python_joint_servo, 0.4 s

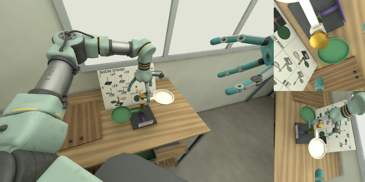R joints 81 35 -38 96 -95 106 -164, 465 -74 1352, -9 84 -54, 95 24 20, 142, tips 0 -82 147, 71 41 147, -71 41 147. L joints 105 35 -108 91 -106 98 -112, 537 202 1099, -3 0 -100, -70 -71 2, 142, tips 0 79 147, 69 -40 147, -70 -40 147. Torso joints 477. Base. Head 25 42. Camera 103 35 1519, 67 31 -67, 42 -91 0
right.servo_j([1.421, 0.613, -0.662, 1.680, -1.651, 1.858, -2.855])
right.gripper.move(0.142)
right.move_thumb(0.000, -0.082, 0.147)
right.move_index(0.071, 0.041, 0.147)
right.move_middle(-0.071, 0.041, 0.147)
left.servo_j([1.839, 0.614, -1.893, 1.584, -1.847, 1.702, -1.959])
left.gripper.move(0.142)
left.move_thumb(0.000, 0.079, 0.147)
left.move_index(0.069, -0.040, 0.147)
left.move_middle(-0.070, -0.040, 0.147)
torso.move(0.477)
base.move(0.000, 0.000, 0.000)
head.move(0.437, 0.732)

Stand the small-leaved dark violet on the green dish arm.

right.servo_j([1.423, 0.610, -0.662, 1.683, -1.653, 1.856, -2.849])
left.servo_j([1.841, 0.620, -1.893, 1.589, -1.847, 1.702, -1.959])
left.move_thumb(0.000, 0.082, 0.147)
left.move_index(0.071, -0.041, 0.147)
left.move_middle(-0.071, -0.040, 0.147)
base.move(-0.002, 0.006, 0.078)
head.move(0.440, 0.731)
